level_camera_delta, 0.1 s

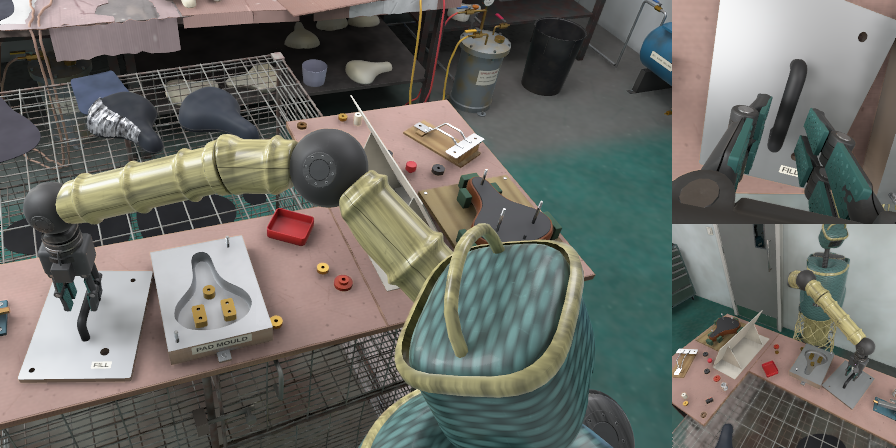R -423 945 749, 0 100 0, 100 0 6, 36. Base. Camera 1906, 5 69 72, 100 -7 0

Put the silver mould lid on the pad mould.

R501519501 B500500500
